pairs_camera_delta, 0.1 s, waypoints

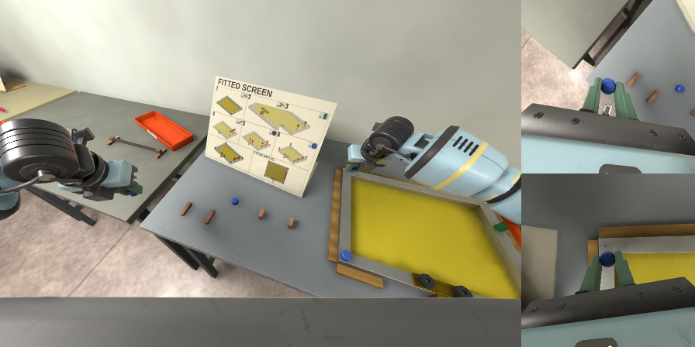R 332 -21 622, 6 35 94, 99 10 -11, 23. L -332 42 446, -7 35 93, 99 -12 12, 22. Base. Head 0 48. Camera 519, 0 -67 -74

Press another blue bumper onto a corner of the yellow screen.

R: position x=+1 y=-6 z=+13 grip=-22 | L: grip=-22 | base forward=+0 left=+1 turn_left=+0.0 | head pan=+0.9 tilt=+0.3
